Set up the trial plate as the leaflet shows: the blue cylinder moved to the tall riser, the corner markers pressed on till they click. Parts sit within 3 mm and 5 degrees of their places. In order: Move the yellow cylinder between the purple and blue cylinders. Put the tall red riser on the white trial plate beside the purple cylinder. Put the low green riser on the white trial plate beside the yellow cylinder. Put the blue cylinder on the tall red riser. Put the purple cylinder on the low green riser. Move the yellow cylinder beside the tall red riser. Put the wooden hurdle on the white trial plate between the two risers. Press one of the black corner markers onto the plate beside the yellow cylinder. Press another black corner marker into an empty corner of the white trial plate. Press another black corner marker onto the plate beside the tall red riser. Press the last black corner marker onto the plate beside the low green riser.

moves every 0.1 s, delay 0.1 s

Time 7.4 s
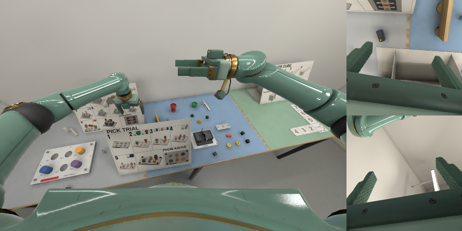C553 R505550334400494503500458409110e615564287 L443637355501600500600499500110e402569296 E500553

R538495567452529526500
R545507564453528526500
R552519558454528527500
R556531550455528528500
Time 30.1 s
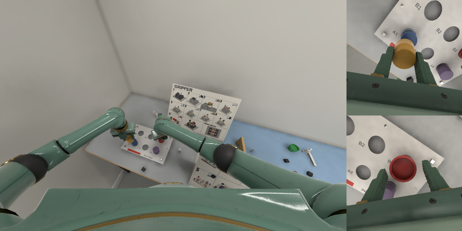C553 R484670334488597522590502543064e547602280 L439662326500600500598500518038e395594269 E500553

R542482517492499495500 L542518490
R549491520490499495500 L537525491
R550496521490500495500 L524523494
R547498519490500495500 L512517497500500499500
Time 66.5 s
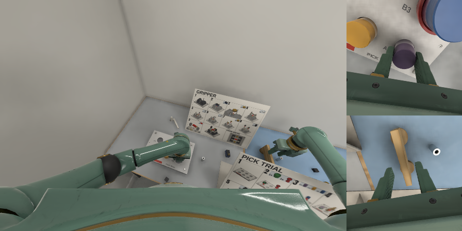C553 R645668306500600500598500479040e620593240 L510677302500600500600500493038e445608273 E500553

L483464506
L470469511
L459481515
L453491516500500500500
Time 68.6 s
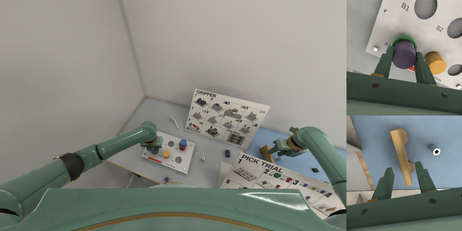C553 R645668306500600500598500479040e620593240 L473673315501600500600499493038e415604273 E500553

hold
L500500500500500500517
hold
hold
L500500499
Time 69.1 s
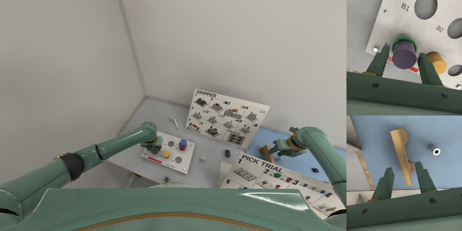C553 R645668306500600500598500479040e620593240 L473673315501600500600499492055e416604273 E500553

L500495499
L500487500
L506479498500497500506
L518475494500492500500
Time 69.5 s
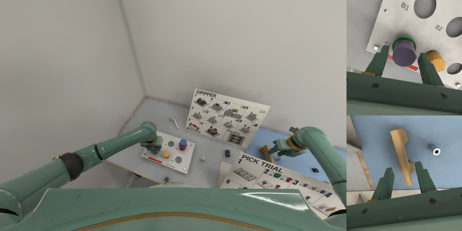C553 R645668306500600500598500479040e620593240 L474671315501600500600499492055e415603273 E500553

L530480490500488501504
L539493488500484501500
L535505489500485501500
L523512492500491500500
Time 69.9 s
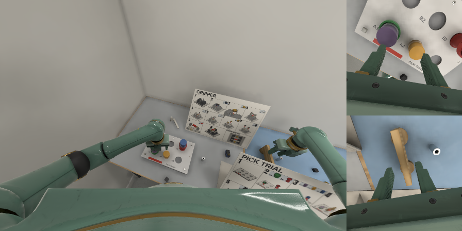C553 R645668306500600500598500479040e620593240 L485664311500600500600500510065e422605275 E500553

L511511495500496500500
hold
hold
hold
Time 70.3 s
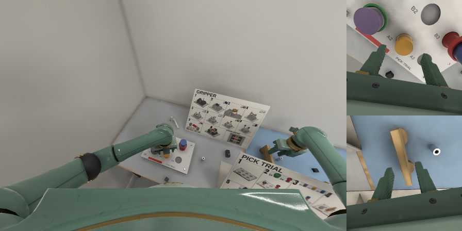C553 R645668306500600500598500479040e620593240 L492668309500600500598500519065e429607274 E500553

L500500500
L500503500
L500509499
L500515499
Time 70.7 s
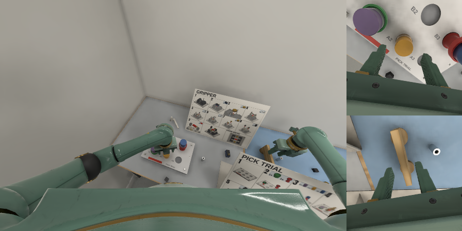C553 R645668306500600500598500479040e620593240 L492669309500600500598500519065e429607274 E500553

L500521499
L500522499500499499500
L500517499
L499510499500500500500
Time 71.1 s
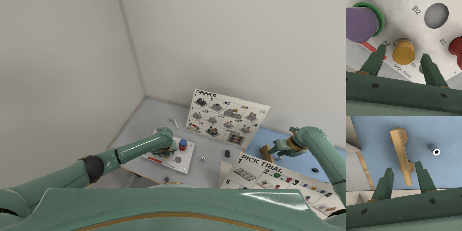C553 R645668306500600500598500479040e620593240 L492677309500600500598500520065e430608272 E500553

L500504500
L500501500
hold
hold
L499499500500500500462
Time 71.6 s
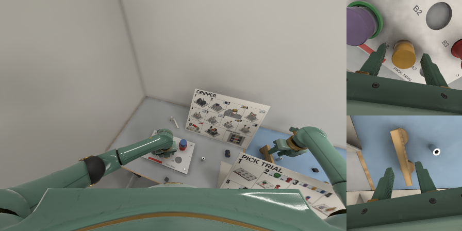C553 R645668306500600500598500479040e620593240 L492679309500600500598500519065e431609272 E500553

hold
L500500500
hold
hold
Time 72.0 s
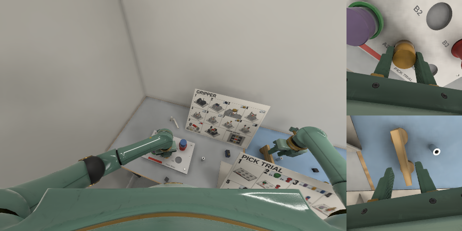C553 R645668306500600500598500479040e620593240 L492679309500600500598500519038e431609272 E500553

hold
L500492500
L503484499500501500500
L513478495500505499500
L524478491500510500500
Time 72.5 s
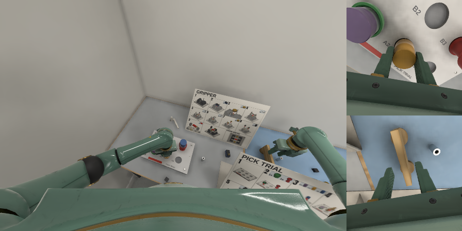C553 R645668306500600500598500479040e620593240 L492676309500600500598500519038e431608272 E500553

L533487488500514500500
L537499488500515500500
L529507490500512500500
L517509494500508499500
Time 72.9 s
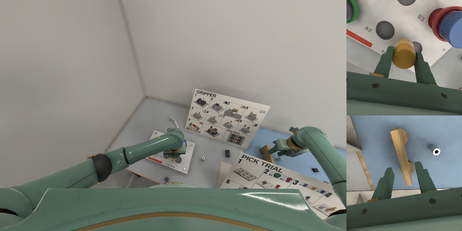C553 R645668306500600500598500479040e620593240 L505671304500600500600500500038e439608274 E500553

R499499500 L507506497
hold
hold
hold
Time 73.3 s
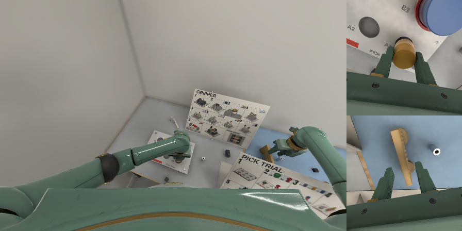C553 R645668306500600500598500479040e620593240 L510673302501600500600499493038e444608274 E500553

L500505499
L499510498
L499510498
L499509499
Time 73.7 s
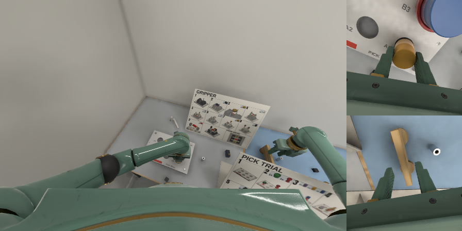C553 R645668306500600500598500479040e620593240 L510676302501600500600499493038e444609273 E500553

L500508500
L500506500
L500503500
hold
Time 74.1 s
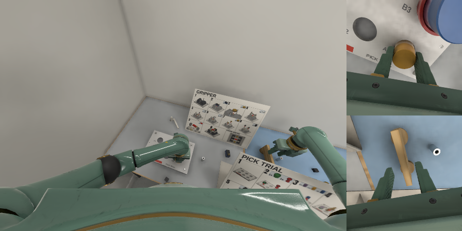C553 R645668306500600500598500479040e620593240 L510679302501600500600499493038e445609273 E500553

L500501499500500500500
hold
L500501499500500500516
hold
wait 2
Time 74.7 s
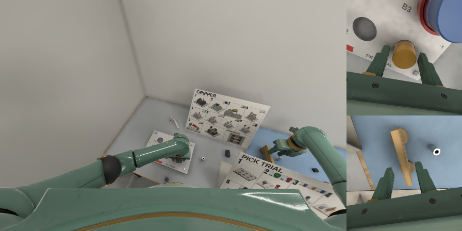C553 R645668306500600500598500479040e620593240 L510680302500600500600500493054e445609273 E500553

L500499500
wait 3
R500499500498500500500 L499493500
R500498500496500501500 L498484499e493498504
R499496500492500502500 L490476495e483499503
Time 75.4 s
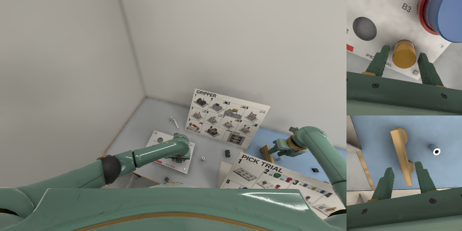C553 R645668306500600499598500479040e620593241 L510678302501600500600499493054e444609273 E500553

R499495499489500502500 L480473489
R499495500488500502500 L468481483
R499497500488500503500 L459492478
R499501501491500502500 L455497475
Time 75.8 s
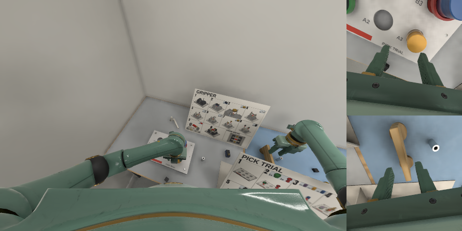C553 R645666305497599485598500479040e619592250 L502668298501600500600499493054e433609272 E500553

R499504501494500501500 L454498475
R500504499 L454498475
R500501499 L455498475
L456500476
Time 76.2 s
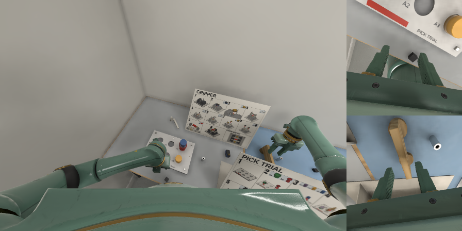C553 R645667306494597475598500479040e617591258 L482667287501600500600499493054e413608263 E500553

L459502478
L471505484500500501500
L483507491
L493505496
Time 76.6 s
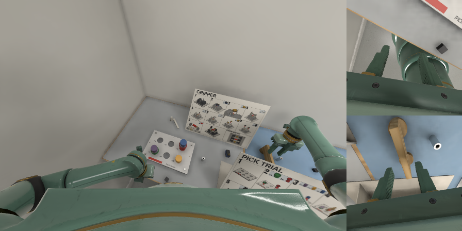C553 R645667306494597475598500479040e617591258 L466668278501600501600499493054e398603255 E500553

L498502499
hold
hold
R500505501500499500500
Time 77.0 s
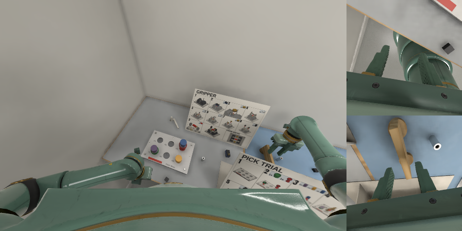C553 R645667306494597475598500479040e617591258 L464669277500600500600500493054e396602254 E500553

R500511501
R500518502499499500500
R500522502
R500519502500499500500
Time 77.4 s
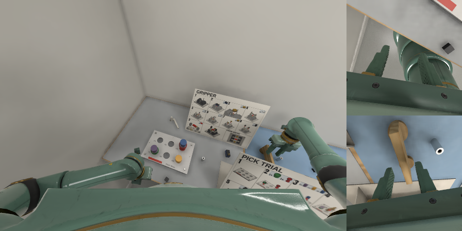C553 R645672306494596474598500480040e614592262 L464669277500600500600500493054e396602254 E500553

R500513501
R500507500
hold
hold
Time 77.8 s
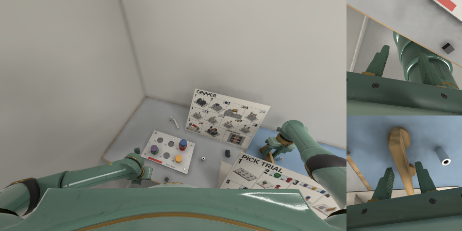C553 R645678306494596474598500481040e611591268 L464669277500600500600500493054e396602254 E500553

hold
R500499499500500500460
hold
hold
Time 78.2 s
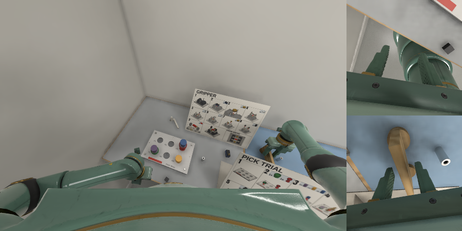C553 R645678306495596474598500481023e611591268 L464669277500600500600500493054e396602254 E500553

hold
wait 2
R500497500
R500492500
R500483500
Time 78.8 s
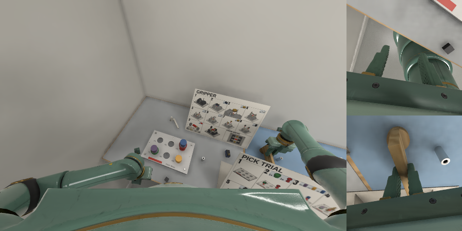C553 R645677306495596474598500481014e611592267 L464669277500600500600500493054e396602253 E500553

R501474499
R500473499
R500480499
R500488499
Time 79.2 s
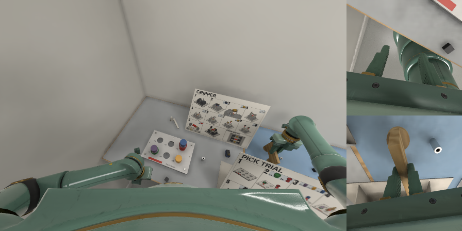C553 R645667307495597475598500481014e615592260 L464669277500600500600500493054e396602254 E500553

hold
hold
hold
R498492501
